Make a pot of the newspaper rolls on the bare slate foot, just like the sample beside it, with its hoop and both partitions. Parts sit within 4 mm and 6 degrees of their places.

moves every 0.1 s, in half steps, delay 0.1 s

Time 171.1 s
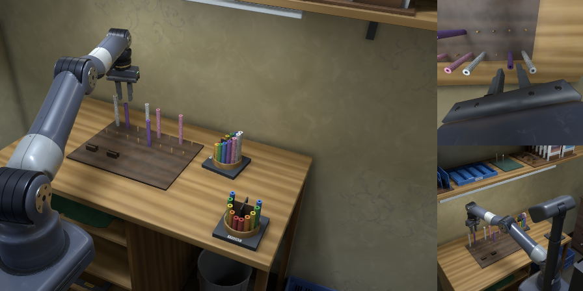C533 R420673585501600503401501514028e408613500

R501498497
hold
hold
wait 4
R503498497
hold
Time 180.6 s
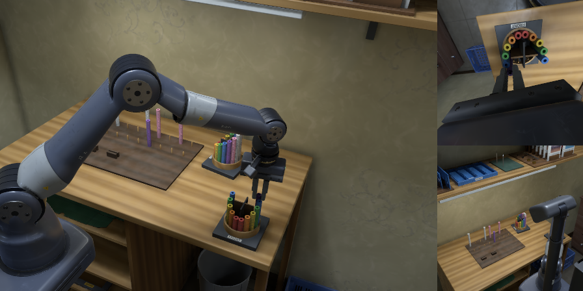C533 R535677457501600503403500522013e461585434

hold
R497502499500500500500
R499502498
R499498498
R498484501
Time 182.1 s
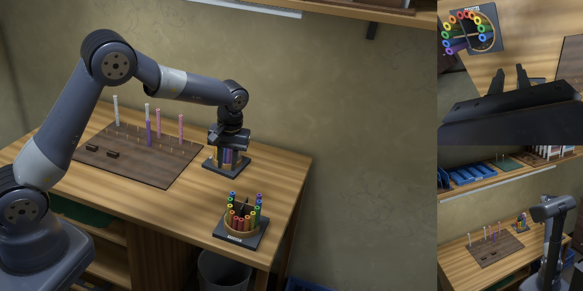C533 R509670486501600502403500525028e444574446

R427496577501502502500
R429496576501504502500
R429496576
R427496575500502500500
R429496574500502500500
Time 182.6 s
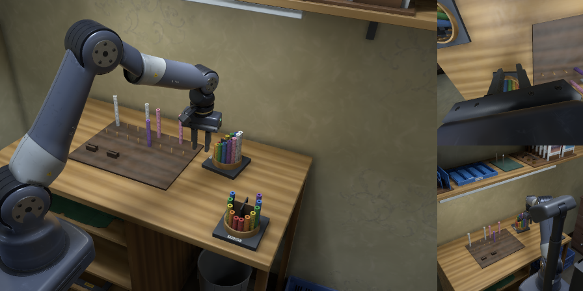C533 R490669507501600501404500528028e435573455

R429496576
R429496576501502502500
R427496577501504502500
R427498577500504500500
R427498575
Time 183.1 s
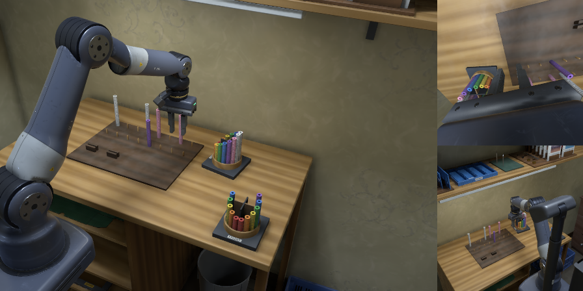C533 R470669528500600501405500531028e427576465

R429498574500502500500
R429500576
R430504573501502502500
R437508564501502502500
R450512553
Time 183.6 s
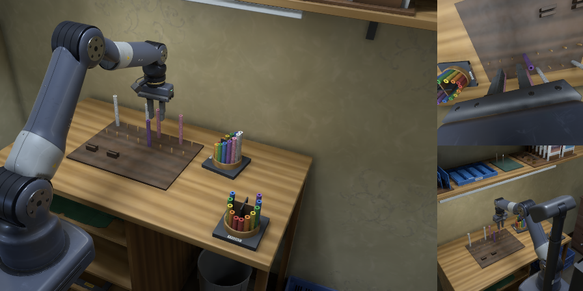C533 R451669549500600500405501532028e421583477

R470516532
R487518512
R498510501
hold
hold
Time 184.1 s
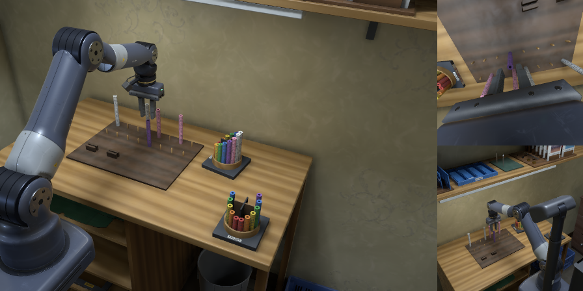C533 R445673555500600500406500533028e419586480

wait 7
R501498497
hold
hold
hold
R500510496
R500520496
R501524497
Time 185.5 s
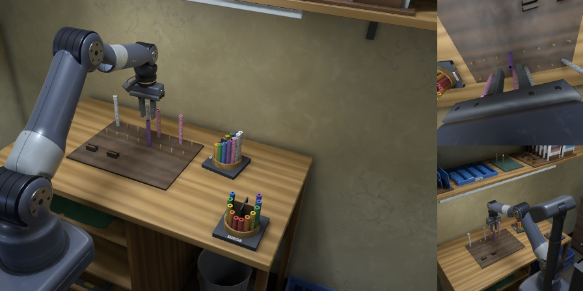C533 R445675555500600500405500533028e420587481

R499522498
R499512496
hold
R501498497
hold
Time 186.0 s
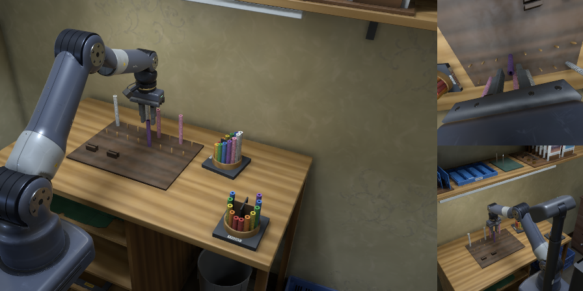C533 R445679555500600500405500533028e420587481

R499498498500502500483
R499498498
R499498498500500500500
hold
R501490497
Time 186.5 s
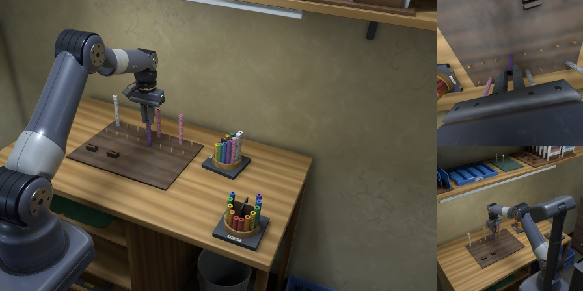C533 R445679555500600500406500533014e420588482

R501476497
R501464497500500500497
R499460498
R513468484500502500500
R536480455500506500500
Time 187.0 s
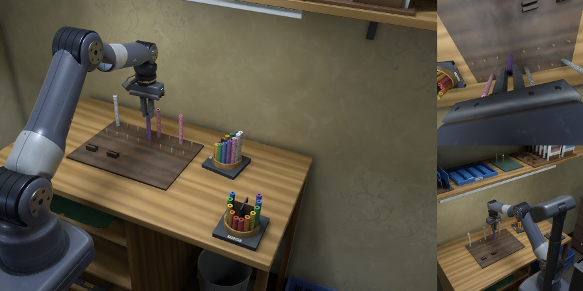C533 R446671555500600500406500533014e419586480

R558488429500512500500
R567490419500514500500
R570492416500514500500
R570492416500516500500
R569490414500516500500
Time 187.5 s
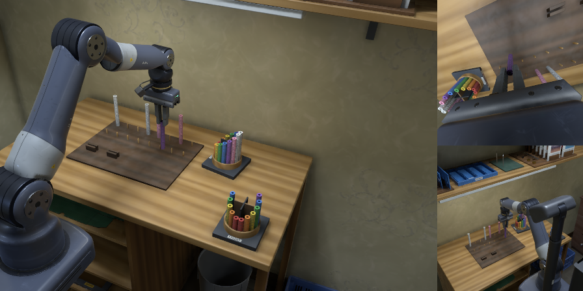C533 R462669535500600500410500544014e424578469

R571488413500516500500
R571490413500516500500
R571492413500516500500
R569492414499516498500
R569490414499516498500
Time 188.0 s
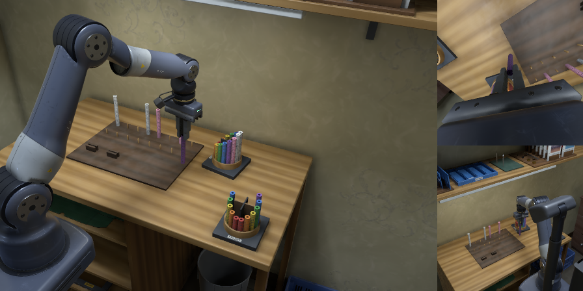C533 R481667512500600501418499557014e431572456

R571490415500516500500
R570492416498518501500
R569492414497518499500
R569492414499516498500
R571494413500514500500
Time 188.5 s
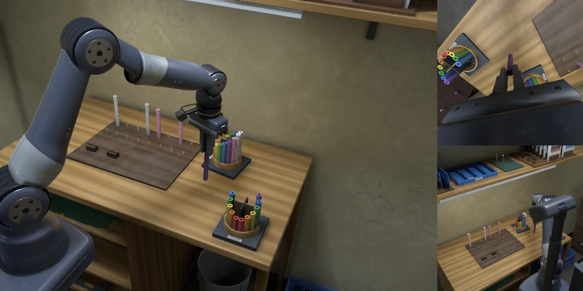C533 R502664486500600500429500571014e439571444

R569498414500514500500
R565504420500512500500
R557508432499510498500
R542514449497508499500
R521520472
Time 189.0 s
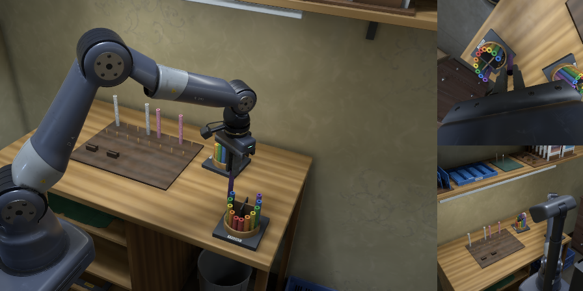C533 R518665468500600500437500578014e446573438

R506518489
hold
hold
hold
hold
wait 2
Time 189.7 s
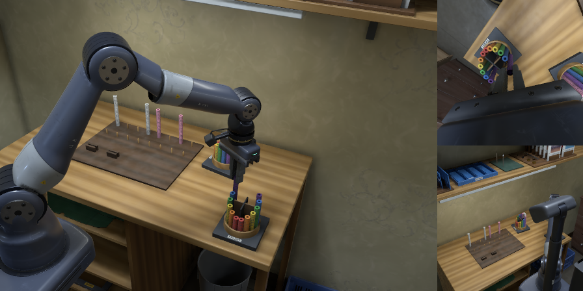C533 R519668466500600500437500578014e449575437

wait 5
R498500501
hold
hold
hold
R501504493
R505508485
R504510488
R500510496
R499512498
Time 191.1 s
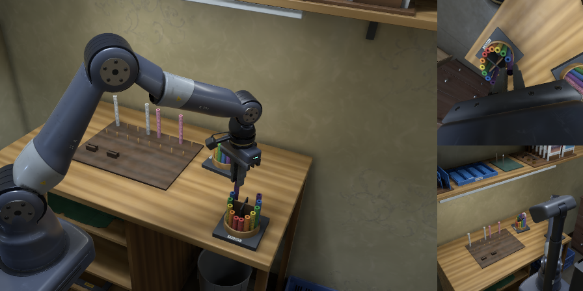C533 R520670464500600500438500578014e450576437

R499512498
hold
hold
hold
hold
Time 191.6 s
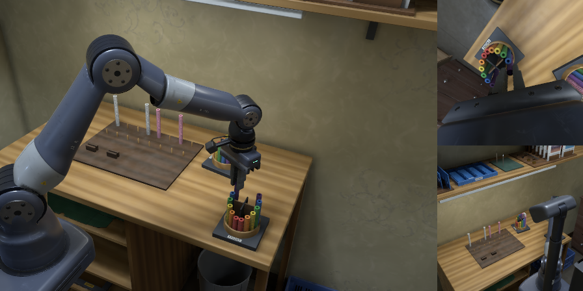C533 R520672464500600500437500578014e451576437

hold
R498492501
R498484501
R500482500
R500484500
R499490498
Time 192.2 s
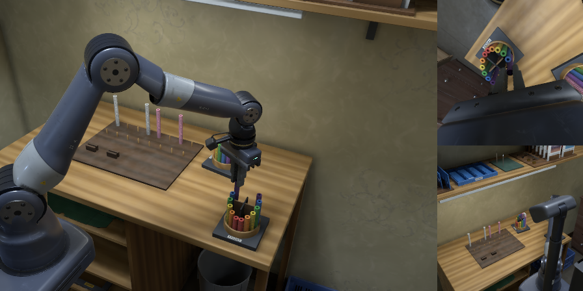C533 R520669464500600500437500578014e450575436

hold
hold
hold
R498498501
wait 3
R499504498
R499508498
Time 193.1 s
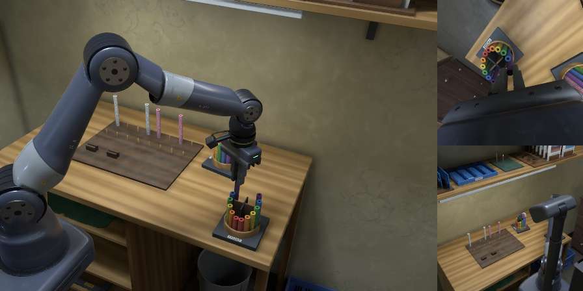C533 R520669464500600500437500578014e450575436

R497510499
R497510499
R497510499
R500508500
R500504500
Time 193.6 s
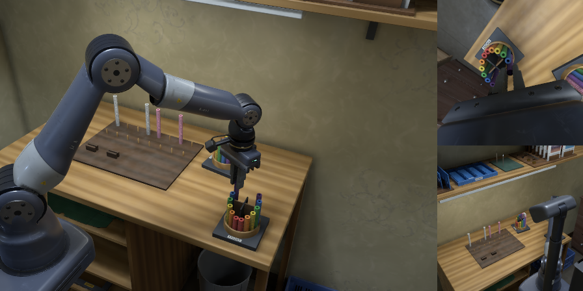C533 R520672464500600500437500578014e450576437

hold
hold
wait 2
R497512499
R497522499
R498522501
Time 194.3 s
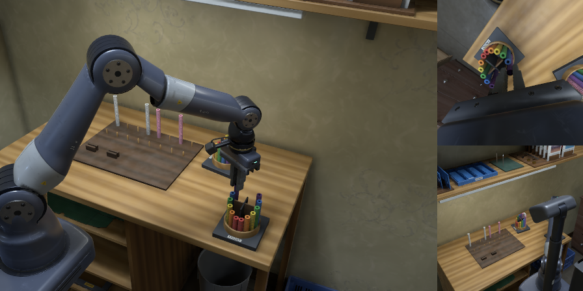C533 R520675464500600500437500578014e451577437

R498514501
hold
R499500498502500499514
hold
hold
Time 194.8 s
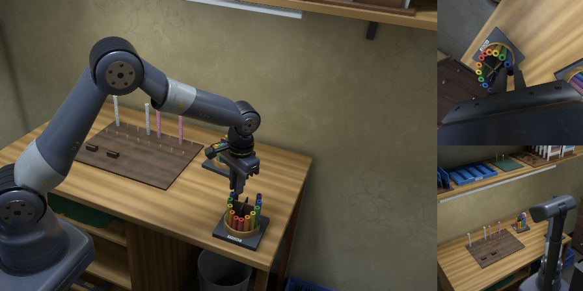C533 R520677464500600500437500578025e452577437

hold
R498496501
R498482501
R497470508
R484470530500496500500
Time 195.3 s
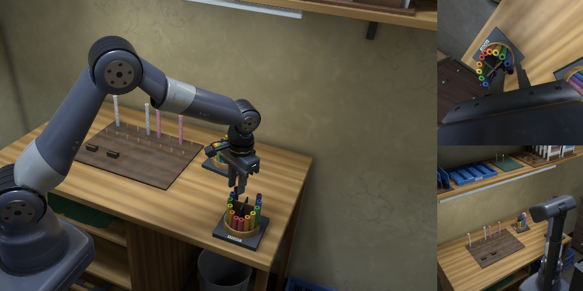C533 R520674465500600500437500578028e451576437

R472478554500494500500
R463484575500492500500
R455490587500490500500
R454492594500488500500
R456492593500488500500
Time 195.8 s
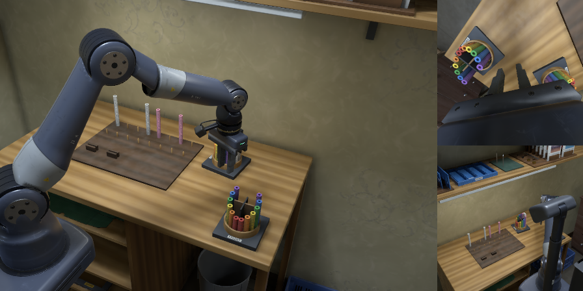C533 R510670485500600500431500572028e445575446

R454492594500488500500
R453494592501488502500
R455494591501488502500
R456494593500488500500
R454492594500488500500
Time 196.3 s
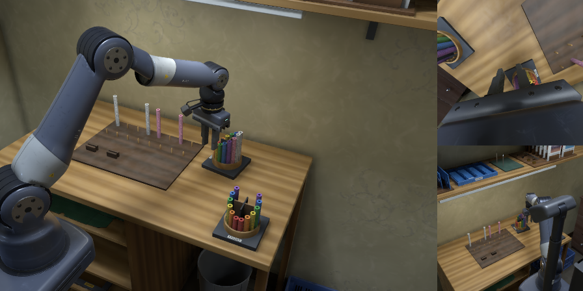C533 R498668511500600499423501564028e441579458

R453492592502488499500
R454492590502488499500
R455492591500488500500
R455494591501488502500
R455496591503488501500
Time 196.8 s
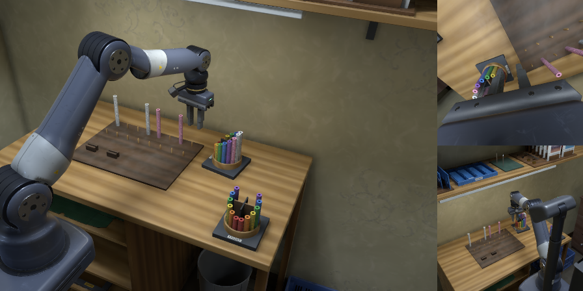C533 R485666537500600499416501555028e438587472

R455498591502488499500
R456502589500490500500
R460508578500492500500
R469512562502494499500
R481516538
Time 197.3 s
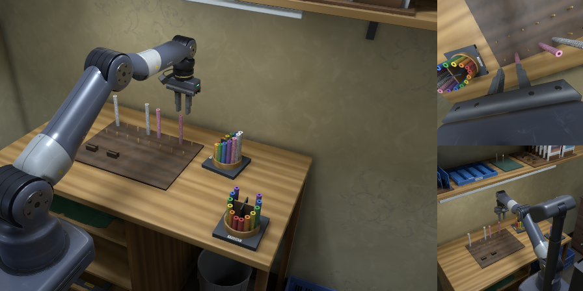C533 R475668560501600499412501547028e435602486

R493518514
R499512503
hold
hold
hold
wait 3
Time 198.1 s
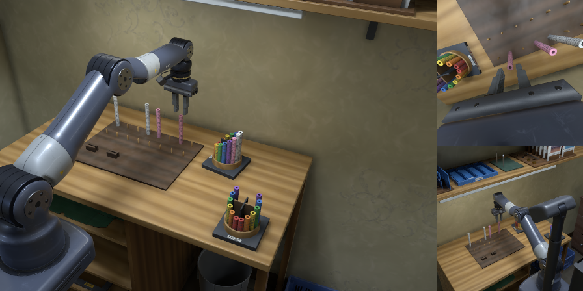C533 R474670562501600500412501547028e435605488

hold
hold
R501498497
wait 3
R499508498
R499520496
R499524496
R499520498
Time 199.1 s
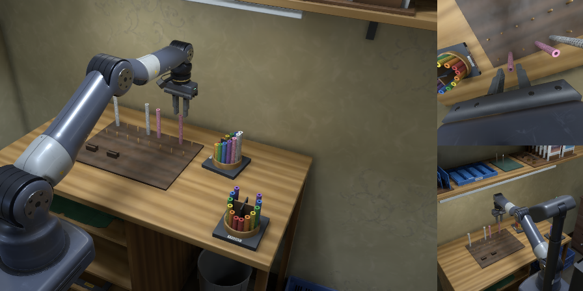C533 R474673562501600500412501547028e435605488

R499512498
hold
hold
hold
R501498497500500500484
hold
